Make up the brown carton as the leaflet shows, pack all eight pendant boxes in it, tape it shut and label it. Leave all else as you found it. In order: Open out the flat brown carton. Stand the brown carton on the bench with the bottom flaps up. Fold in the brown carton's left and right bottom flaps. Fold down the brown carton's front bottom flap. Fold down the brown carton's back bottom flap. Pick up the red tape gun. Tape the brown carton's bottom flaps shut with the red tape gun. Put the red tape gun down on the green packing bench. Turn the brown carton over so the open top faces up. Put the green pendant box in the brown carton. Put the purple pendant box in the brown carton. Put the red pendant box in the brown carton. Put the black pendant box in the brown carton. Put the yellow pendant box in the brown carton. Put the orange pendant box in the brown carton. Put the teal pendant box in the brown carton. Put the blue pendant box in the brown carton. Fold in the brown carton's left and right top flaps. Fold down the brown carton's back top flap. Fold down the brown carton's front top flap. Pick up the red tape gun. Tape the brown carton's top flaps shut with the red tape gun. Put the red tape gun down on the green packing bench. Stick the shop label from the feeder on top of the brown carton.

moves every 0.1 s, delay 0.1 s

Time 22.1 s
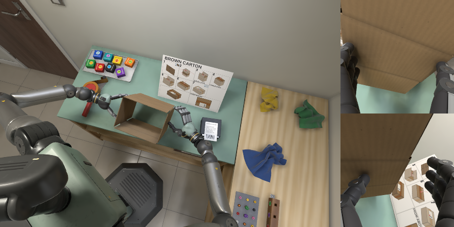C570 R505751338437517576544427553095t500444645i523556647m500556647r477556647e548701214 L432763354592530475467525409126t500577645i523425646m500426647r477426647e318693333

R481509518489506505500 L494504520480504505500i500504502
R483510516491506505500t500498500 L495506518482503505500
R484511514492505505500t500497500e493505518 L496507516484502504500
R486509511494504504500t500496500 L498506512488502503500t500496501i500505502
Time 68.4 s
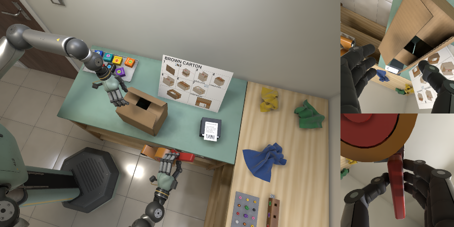C570 R505723280536513592439429534015t500482645i523515646m500515646r477515647e415706168 L441724355536590474502527596071t500545645i523456647m500456647r477456647e344662394

R498503500 L498504500
L498499500
hold
hold
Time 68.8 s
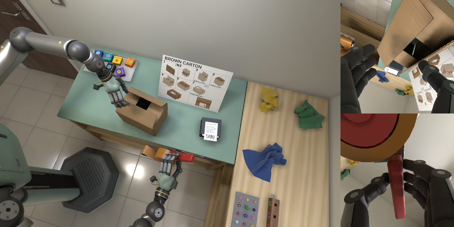C570 R505725280536513592439429534015t500482645i523515646m500515646r477515647e415710167 L441726354536590474502527596071t500545645i523456647m500456647r477456647e344666394

hold
R511495511505500507500 L498501505502505500500
R525492522510500514500 L497501509505510499500
R536502529512502515500 L497502512505511499500
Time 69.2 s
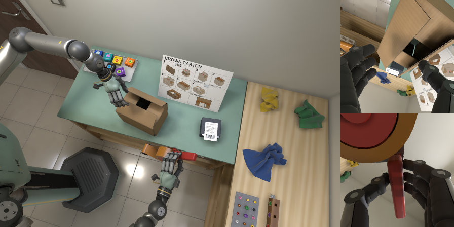C570 R509724283535511593444423530015t500482645i523515646m500515646r477515647e417712170 L441726356534590474508525597071t500545645i523456647m500456647r477456647e344666393

R540517533511504512500 L496503512505511499500
R535529536508505508500 L496503510505512499500
R528534538505505504500 L497503508505511499500
R520537538503504501500 L497503506504510499500
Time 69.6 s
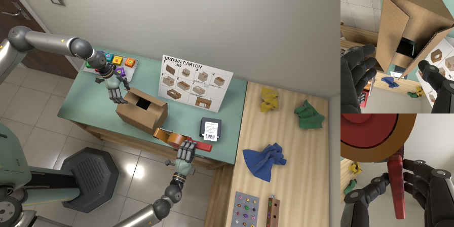C570 R526733297539504592458412521015t500482645i523515646m500515646r477515647e427722193 L441728361531592475525517595071t500545645i523456647m500456647r477456647e344664393

R516539540502504500500 L497505506504510499500
R510533534501504499500 L498506506504510499500
R506526527 L498506505504510500500
R502513513500502499500 L498503503502506500500
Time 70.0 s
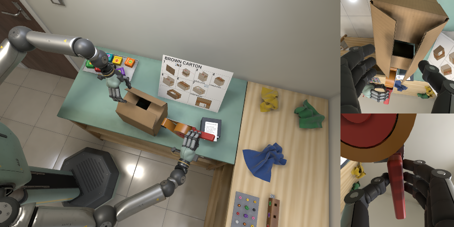C570 R533749314543500590458412520015t500482645i523515646m500515646r477515647e431725218 L440731363528593477540511591071t500545645i523456647m500456647r477456647e345663392

R499502504t500531483i500485494
hold
hold
R497498499
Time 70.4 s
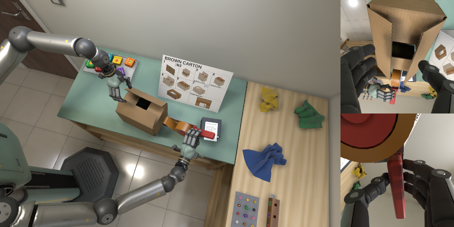C570 R534752316544500590457412521015t500482645i523515646m500515646r477515647e431724224 L440731364528593477543510590071t500545645i523456647m500456647r477456647e346663391

hold
R498498500501500501500
hold
L498499499
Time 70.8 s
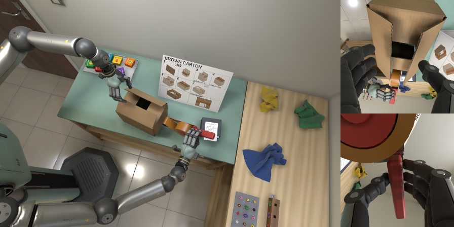C570 R535752316544500590457412521015t500482645i523515646m500515646r477515647e431724224 L440732364527593477543510590071t500545645i523456647m500456647r477456647e346663391

hold
hold
hold
R500496499501500499500 L501514501500501500500
R502495499502500497500 L504529501
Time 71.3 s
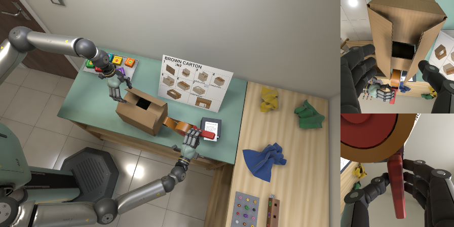C570 R534752316544500590457412521015t500482645i523515646m500515646r477515647e431724225 L440732364528593477543510590071t500545645i523456647m500456647r477456647e346663391

R501496500 L503535501
L500532500
R490497503 L497528500
R483498506 L496524499
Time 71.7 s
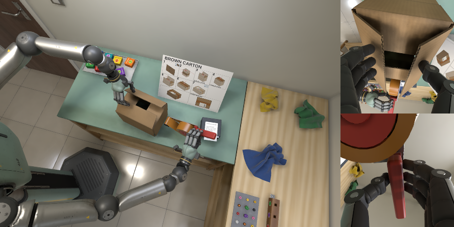C570 R536752316544497590455413520015t500482645i523515646m500515646r477515647e432723228 L442746364527593476543510590071t500546645i523456647m500456647r477456647e348670391

R482499506 L496521499i500501500
R486499506 L498518500
R490500505501499503500 L498517501
R494500504503499505500 L498514501
